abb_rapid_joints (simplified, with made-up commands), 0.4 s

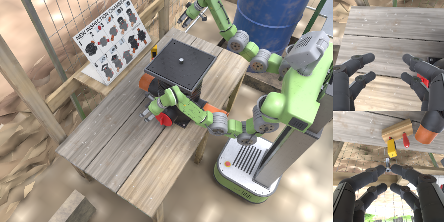R joints -1 74 29 39 62 -140 -42, 751 -147 450, 54 14 -83, -22 98 3, 8, tips 18 -12 146, 18 12 147, -18 10 146, -18 -10 146. L joints 26 17 83 38 54 -130 119, 617 426 315, 55 14 -82, 10 -99 -10, 45, tips 19 30 147, 18 -31 146, -18 -31 147, -18 31 147. Torso joints 459. Base. Camera 121 1011 1474, 30 -47 -83, -84 -54 0
T_ROB_R: MoveAbsJ [-1.5,74.2,28.8,39.4,61.8,-140.0,-41.9], v10, fine, tool0;
T_ROB_R: g_MoveTo 8.3;
T_ROB_R: Set_thumb [18.0,-12.4,146.3];
T_ROB_R: Set_index [18.4,11.9,146.8];
T_ROB_R: Set_middle [-18.4,10.1,145.7];
T_ROB_R: Set_ring [-18.4,-10.4,146.2];
T_ROB_L: MoveAbsJ [26.1,17.0,83.2,38.0,54.2,-130.3,118.8], v10, fine, tool0;
T_ROB_L: g_MoveTo 45.4;
T_ROB_L: Set_thumb [18.6,30.4,146.5];
T_ROB_L: Set_index [18.4,-31.0,146.4];
T_ROB_L: Set_middle [-18.4,-30.9,146.6];
T_ROB_L: Set_ring [-18.4,30.9,146.6];
Set_torso [458.6];
Set_base [0.0,0.0,0.0];

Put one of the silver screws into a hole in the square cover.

T_ROB_R: MoveAbsJ [-13.0,84.9,24.6,33.1,49.7,-140.8,-27.6], v300, fine, tool0;
T_ROB_R: g_MoveTo 4.5;
T_ROB_R: Set_thumb [18.0,-10.9,145.7];
T_ROB_R: Set_index [18.4,10.2,146.0];
T_ROB_R: Set_middle [-18.4,10.4,145.7];
T_ROB_R: Set_ring [-18.4,-10.4,145.8];
T_ROB_L: MoveAbsJ [26.1,16.7,82.1,39.4,54.3,-130.5,118.9], v20, fine, tool0;
T_ROB_L: g_MoveTo 45.6;
T_ROB_L: Set_thumb [18.6,29.7,146.8];
T_ROB_L: Set_index [18.4,-31.4,147.1];
T_ROB_L: Set_middle [-18.4,-30.8,146.4];
T_ROB_L: Set_ring [-18.4,30.8,146.7];
Set_torso [462.3];
Set_base [-0.1,0.2,0.0];
